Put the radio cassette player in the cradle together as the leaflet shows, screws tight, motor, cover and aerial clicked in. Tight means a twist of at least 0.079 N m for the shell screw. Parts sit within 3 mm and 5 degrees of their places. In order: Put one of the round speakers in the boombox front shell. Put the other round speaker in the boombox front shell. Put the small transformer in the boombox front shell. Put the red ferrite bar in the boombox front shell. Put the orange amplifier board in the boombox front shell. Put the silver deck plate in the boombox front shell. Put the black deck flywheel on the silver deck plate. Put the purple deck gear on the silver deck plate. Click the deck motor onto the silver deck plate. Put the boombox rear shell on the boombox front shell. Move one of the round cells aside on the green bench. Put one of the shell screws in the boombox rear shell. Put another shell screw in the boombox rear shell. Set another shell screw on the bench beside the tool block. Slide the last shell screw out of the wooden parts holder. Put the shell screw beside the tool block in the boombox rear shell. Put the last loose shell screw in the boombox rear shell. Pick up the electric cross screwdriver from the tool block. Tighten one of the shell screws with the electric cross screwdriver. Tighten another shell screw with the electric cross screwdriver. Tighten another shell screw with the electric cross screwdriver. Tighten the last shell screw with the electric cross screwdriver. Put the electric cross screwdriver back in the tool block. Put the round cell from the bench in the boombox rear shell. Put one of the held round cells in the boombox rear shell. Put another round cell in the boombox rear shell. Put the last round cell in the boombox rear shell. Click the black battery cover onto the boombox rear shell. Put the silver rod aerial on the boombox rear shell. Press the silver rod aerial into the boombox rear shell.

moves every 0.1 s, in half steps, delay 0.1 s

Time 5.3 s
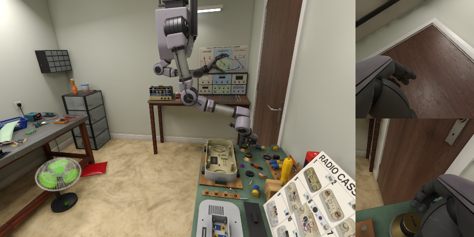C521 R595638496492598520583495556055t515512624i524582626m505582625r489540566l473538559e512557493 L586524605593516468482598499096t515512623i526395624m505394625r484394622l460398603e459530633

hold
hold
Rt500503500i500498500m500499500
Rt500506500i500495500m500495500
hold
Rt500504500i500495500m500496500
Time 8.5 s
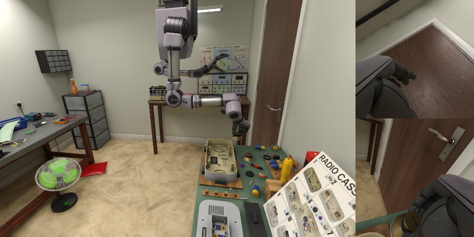C521 R578616493493598519583495555031t515522624i522568626m505569625r488543556l472540551e487558493 L586524605593517468482598499096t515512623i526395624m505394625r484394622l460398603e459530633

R402522499500498500500
R423542502
R454558503503498500500
R483562501
R499550498
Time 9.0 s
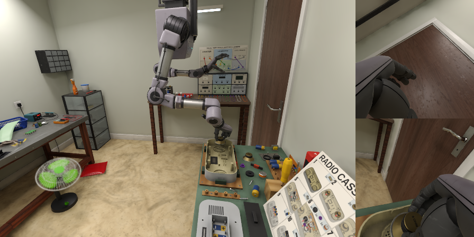C521 R555624493493598520583495556031t515522624i522568626m505569625r488543556l472540551e467553490 L586524605593517468482598499096t515512623i526395624m505394625r484394622l460398603e459530633

R500530500
R500514500
hold
hold
hold
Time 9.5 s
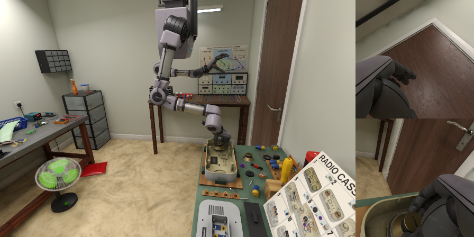C521 R555632493493598520583494556031t515522624i522568626m505569625r488543556l472540551e470554490 L586524605593517468482598499096t515512623i526395624m505394625r484394622l460398603e459530633

R498502501501500502500
R498504501503500500500
R500508500503500500500
R500512500
R503512500
R501510502
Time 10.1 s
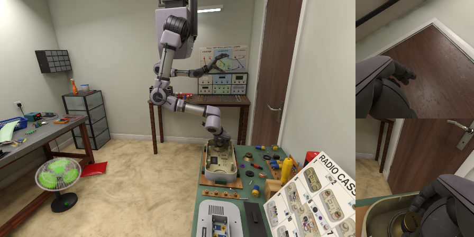C521 R555634493492597522583494556031t515523624i522568626m505569625r488543556l472540551e471554489 L586524605593517468482598499096t515512623i526395624m505394625r484394622l460398603e459530633

R500506500
hold
hold
Rt501508499i500496499m500497499
Rt499500500i500499500m500499500
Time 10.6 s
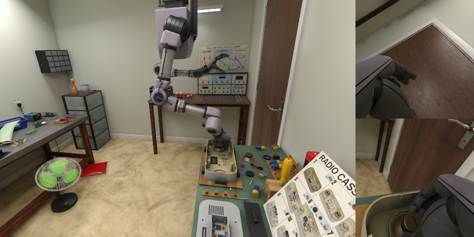C521 R555635494492597522583494556032t515522624i522568626m505569625r488543556l472540551e472555490 L586524605593517468482598499096t515512623i526395624m505394625r484394622l460398603e459530633

Rt500499500i500501500m500501500
Rm500501500
Rt501500500i500501500m500501500
Rt500499500i500501500m500501500
Rt500495500i500505500m500505500
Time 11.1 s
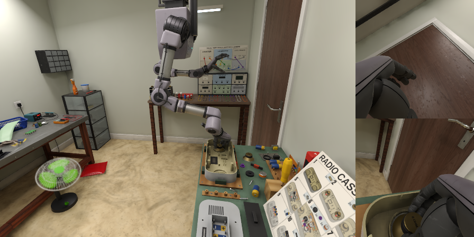C521 R555635493492597522583494556036t515520625i522570626m505571626r488543556l472540551e472555490 L586524605593517468482598499096t515512623i526395624m505394625r484394622l460398603e459530633

Ri501508500m500505500r500498504l500499504
Rt500498500i501506500r500499505
Rt500501500i500502499r500499505l500499505
Rr500499505l500499504
Rr500499505l500499504
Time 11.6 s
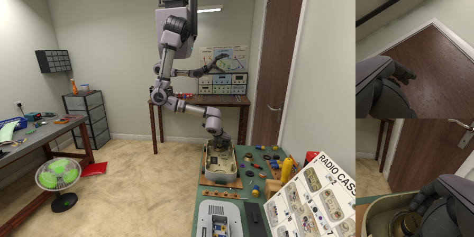C521 R555635493492597522583494556044t515517625i523576626m505576626r488542561l473539556e472555490 L586524605593517468482598499096t515512623i526395624m505394625r484394622l460398603e459530633

Rr500499504
hold
hold
R500486500
R503468498t500499500i500501500m500501500
R517452486498496497500t500495500i500505500m500505500
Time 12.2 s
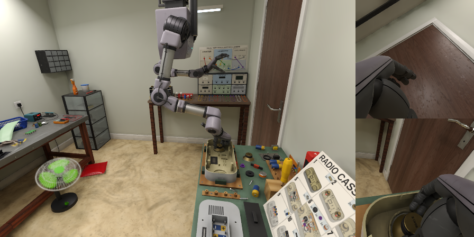C521 R555633493492597522583494556044t515517625i523576625m505576626r489540566l473538559e471554489 L586524605593517468482598499096t515512623i526395624m505394625r484394622l460398603e459530633

R536444474495492497500t500494500i501506500m500506500
R559442461492488493500
R574446452491486492500
R585464443490484490500
R591484438488484492500
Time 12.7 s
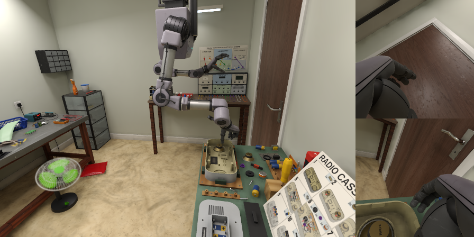C521 R569619484496599515577493564055t515512625i524582625m505582626r489540566l473538559e481555480 L586524605593517468482598499096t515512623i526395624m505394625r484394622l460398603e459530633

R588512440488486492500
R582530445488486492500
R566536455491488492500
R551534467492490493500
R533530477495494497500
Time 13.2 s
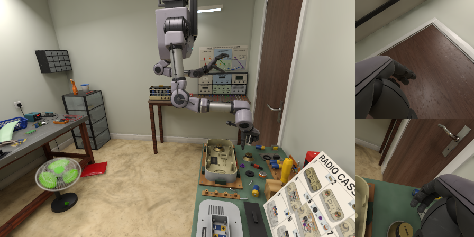C521 R590624469502600506567494574056t515512625i524582625m505582626r489540566l473538559e504555474 L586524605593517468482598499096t515512623i526395624m505394625r484394622l460398603e459530633

R522518485496496498500
R509508493
hold
hold
hold
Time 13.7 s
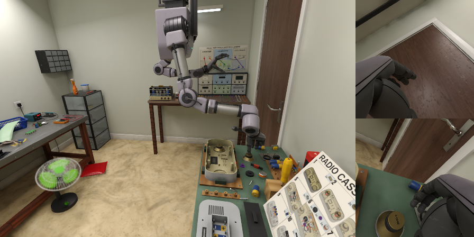C521 R594628466503600504565495576056t515512625i524582625m505582626r489540566l473538559e509554474 L586524605593517468482598499096t515512623i526395624m505394625r484394622l460398603e459530633

R498506507
R494516512
R492528519502500499500 L500500500
R492534522
R494536515
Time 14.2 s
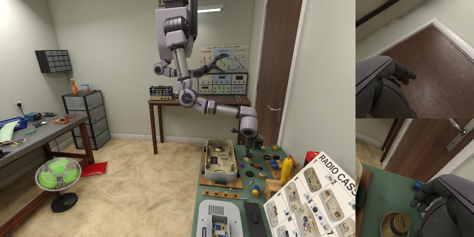C521 R592633470503600504565494576056t515512625i524582625m505582626r489540566l473538559e509555477 L586524605593517468482598499096t515512623i526395624m505394625r484394622l460398603e459530633

R496532508
R500524503
R501518502
R500510500
hold
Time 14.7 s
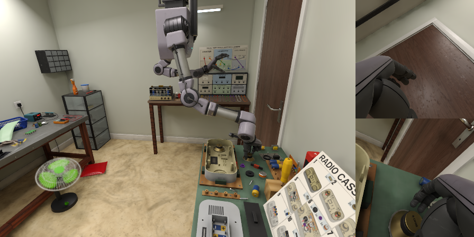C521 R592639471504600504565494576056t515512625i524582625m505582626r489540566l473538559e512555478 L586524605593517468482598499096t515512623i526395624m505394625r484394622l460398603e459530633

hold
Rt500503500i500498500m500498500
Rt500506500i500495500m500495500
Rt500506500m500495500
Rt500505500i500495500m500494500
Rt500504500i500495500m500494500
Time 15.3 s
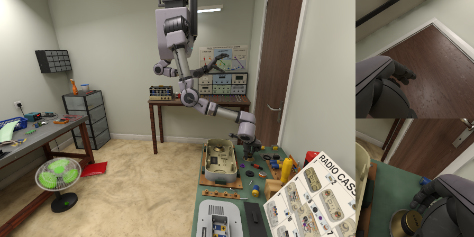C521 R592639471504600504565494576047t515517625i523578625m505578626r489540566l473538559e512555478 L586524605593517468482598499096t515512623i526395624m505394625r484394622l460398603e459530633

Rt500504500i500495500m500494500
Rt500504500i500495500m500494500
Rt500505500i500495500m500494500
Rt500500499i500495500m500499499
Ri500495500m500500499
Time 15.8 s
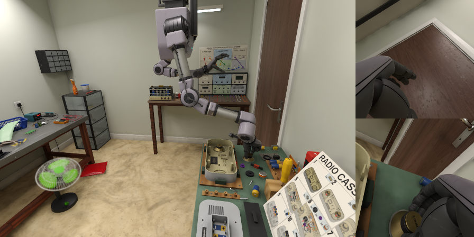C521 R592639471504600504565494576034t515521625i523570625m505570626r489540566l473538559e512555478 L586524605593517468482598499096t515512623i526395624m505394625r484394622l460398603e459530633

Rt500507499i500499500m500496499
Rt501514498i500498499m500493499r500500497l500500498
Rt501512498i500499499m500495499
Rt501511498i500497499m500494498r500500497l500500497
Ri500496499m500493498r500500497
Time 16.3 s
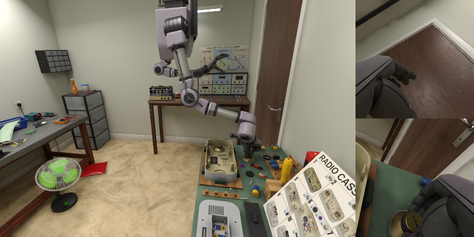C521 R592639471504600504565494576032t515523624i523570625m505569626r489540563l473538557e512555478 L586524605593517468482598499096t515512623i526395624m505394625r484394622l460398603e459530633

Rl500500498
Rr500500497l500500498
R500498500r500501497l500500498
R500486500
R500470500r500501498l500501498
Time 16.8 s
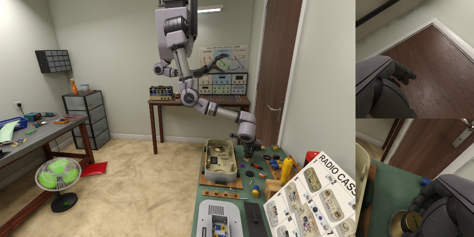C521 R592638471504600504565494576032t515523624i522569625m505569626r488541559l473538554e512555478 L586524605593517468482598499096t515512623i526395624m505394625r484394622l460398603e459530633

R498446497
R492424493r500501498l500501498
R477416480t501512498i500495499m500492497
R458424467500500500500t501514497r500501499l500501499
R437452450t501515497i500494499m500491497
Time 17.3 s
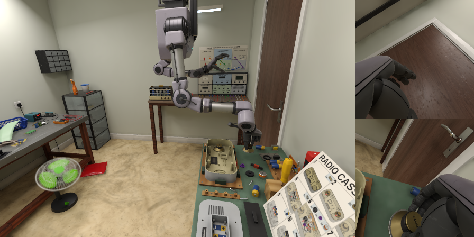C521 R587619467504600504565495576032t515523624i522569625m505569625r488543556l472539551e498555472 L586524605593517468482598499096t515512623i526395624m505394625r484394622l460398603e459530633

R423476438
R418494432
R418498432
R417500433
R415502432
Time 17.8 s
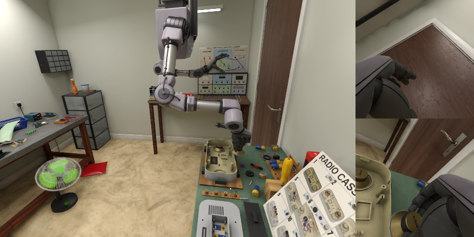C521 R566616450504600504565495576031t515523624i522569625m505569625r488543556l472540551e478543451 L586524605593517468482598499096t515512623i526395624m505394625r484394622l460398603e459530633

R417502433
R418506435
R428526442
R441546452
R465558472
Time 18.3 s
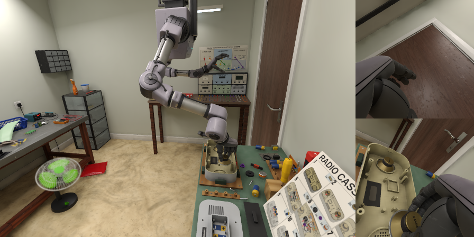C521 R546622435504600504565494575031t515523624i522569625m505569625r488543556l472540551e469530439 L586524605593517468482598499096t515512623i526395624m505394625r484394622l460398603e459530633

R484556490
R496544498
R500526500
R500512497
hold
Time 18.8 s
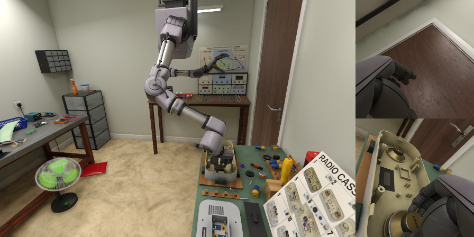C521 R544631433504600504565494576031t515523624i522569625m505569625r488543556l472540551e473536444 L586524605593517468482598499096t515512623i526395624m505394625r484394622l460398603e459530633

hold
hold
R498506501499500498500
R500514503
R500518503499500498500
R501516502
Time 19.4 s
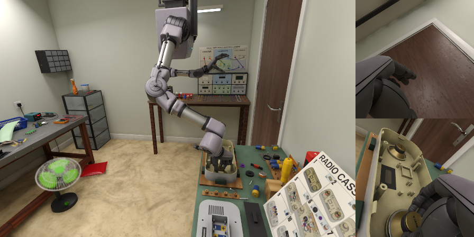C521 R544633434504600504565494576031t515523624i522569625m505569625r488543556l472540551e473537445 L586524605593517468482598499096t515512623i526395624m505394625r484394622l460398603e459530633

hold
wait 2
R499500498t500511498i500496499m500493497
Rt500504499i500499499m500497499
Rt500499500i500501500m500501500
hold
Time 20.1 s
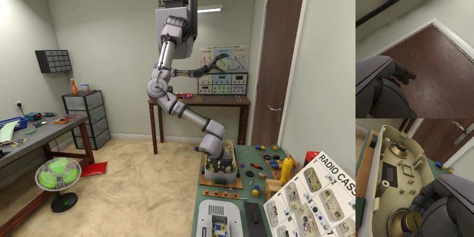C521 R544635434505600503565494576034t515521624i523570625m505570625r488543556l472540551e475538446 L586524605593517468482598499096t515512623i526395624m505394625r484394622l460398603e459530633

Ri500501500m500501500
Rt500499500i500501500m500501500
Rt500497500i500503500m500503500
Rt500495500i500505500m500506500r500499503l500499502
Rt500497500m500504500r500499505l500499504
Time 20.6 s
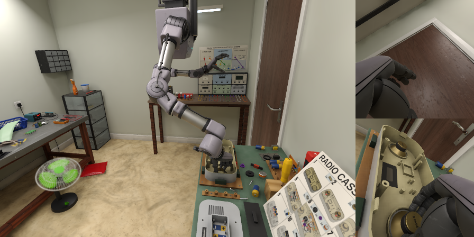C521 R544635434505600503565494576041t515518625i523573625m505574626r488543557l472540552e475538446 L586524605593517468482598499096t515512623i526395624m505394625r484394622l460398603e459530633

Rr500499505l500499504
Rr500499505l500499505
Rr500499505l500499504
Rr500499504l500499503
hold
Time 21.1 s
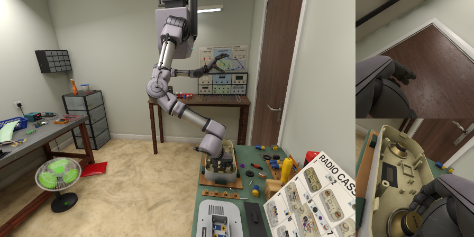C521 R544635434505600503565494576044t515517625i523576625m505576626r489541565l473538558e475538446 L586524605593517468482598499096t515512623i526395624m505394625r484394622l460398603e459530633

Rt500501500l500500501
R500498500
R500486500
R503472500t500502500i500499501m500498500
R511456507t500504499i500499500m500497499
R521444519500498500500t501509499i500496500m500495499r500500498l500500498
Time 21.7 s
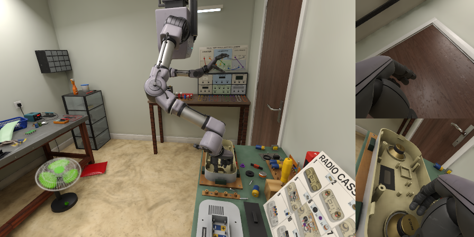C521 R544630434505600503565495576041t515519624i523575626m505574625r489540566l473538559e471535443 L586524605593517468482598499096t515512623i526395624m505394625r484394622l460398603e459530633

R540448537500492497500t501500500i500499500m500500499r500500501l500500501
R558460554502484493500t500497500m500502500r500500501l500500501
R571468567502480493500l500500501
R573470567502478493500
R575470568502478493500
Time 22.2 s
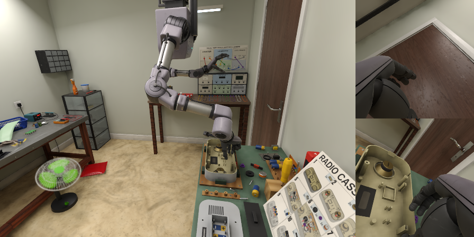C521 R560618448509599505554491584040t515519624i523574626m505575625r489540566l473538560e475540448 L586524605593517468482598499096t515512623i526395624m505394625r484394622l460398603e459530632

R575472568502478493500
R576472570501478492500
R575470568499478493500
R573470567501480494500
R573472567502480493500
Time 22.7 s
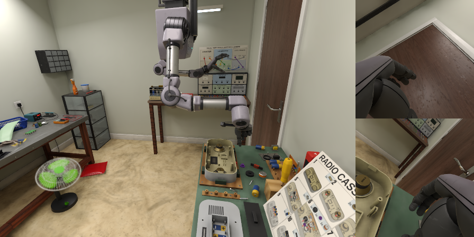C521 R578611464514599507537488592041t515519624i523574626m505575625r489540566l473538560e489549459 L586524605593516468482598499096t515512623i526395624m505394625r484394622l460398603e459530632

R575472568502478493500
R573472567501478494500
R571472564501478492500
R564476559501478492500
R554480549501484494500
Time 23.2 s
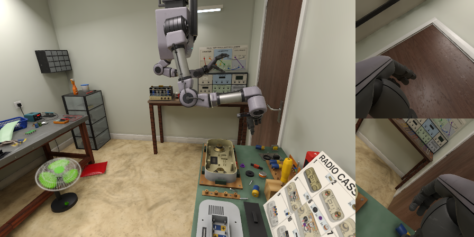C521 R598604482519598512517485597041t515519624i523574626m505575625r489540566l473538560e510554475 L586524605593516468482598499096t515512623i526395624m505394625r484394622l460398603e459530632

R545482541500492497500
R530488528
R518492516
R508496507
hold
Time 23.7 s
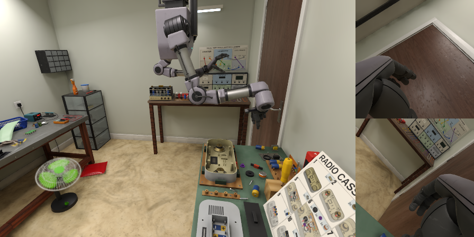C521 R607600490519597513511485598041t515519624i523574626m505575625r489540566l473538560e522553484 L586524605593516468482598499096t515512623i526395624m505394625r484394622l460398603e459530633

hold
B501501500
B509504500
B522511500
B534517500
B537520500
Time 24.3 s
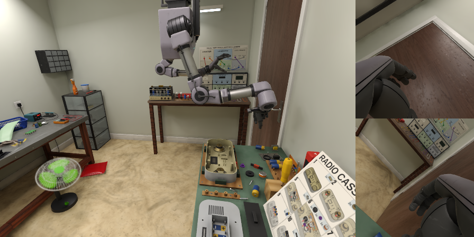C521 R615600492520597513511485598041t515519624i523574626m505575625r489540566l473538560e530553486 L594524607593516468482598499096t515512623i526395624m505394625r484394622l460398603e467530635

B532517500
B517509500
hold
hold
hold
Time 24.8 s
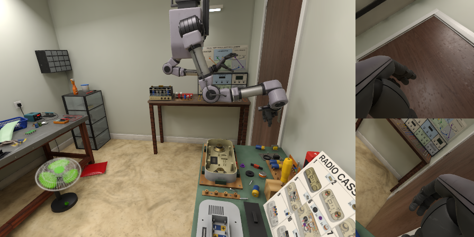C521 R624601495519597513511485598041t515519624i523574626m505575625r489540566l473538560e540553489 L604524610593517468482598499096t515512623i526395624m505394625r484394622l460398603e477530638

hold
hold
hold
R500506500 L500506500
R500518500e500518500 L500518500e500518500
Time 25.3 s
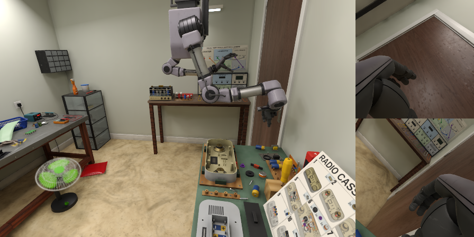C521 R624601495520597513511485598041t515519624i523574626m505575625r489540566l473538560e540553489 L603524610593517468482598499096t515512623i526395624m505394625r484394622l460398603e476530638

R500532500e500536500 L500532500e500534503
R500544500e500544500 L500544500e500546500
R500554500e501542502 L500554500e501546494
R500550500e501542502 L500550500e501544494
R500544500e500542500 L500544500e500542497
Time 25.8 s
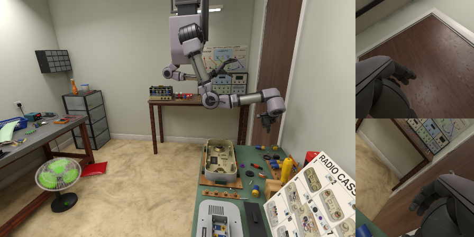C521 R624613495519597513511485598041t515519624i523574626m505575625r489540566l473538560e540564489 L603536610593516468482598499096t515512623i526395624m505394625r484394622l460398603e477541637

R500540500e500542500 L500540500e500542500
R500540500e500542500 L500540500e500542500
R500538500e500542500 L500540500e498540501
R500540500e500542500 L500540500e500542500
R500538500e500542500 L500538500e500540503
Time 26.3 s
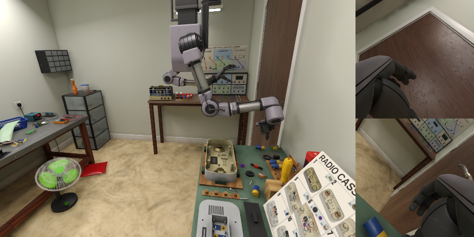C521 R624624495520597513511485598041t515519624i523574626m505575625r489540566l473538560e540575489 L603547610593517468482598499096t515512623i526395624m505394625r484394622l460398603e477552637

R500526500e499540498 L500526500e499536506
R500512500
hold
hold
hold
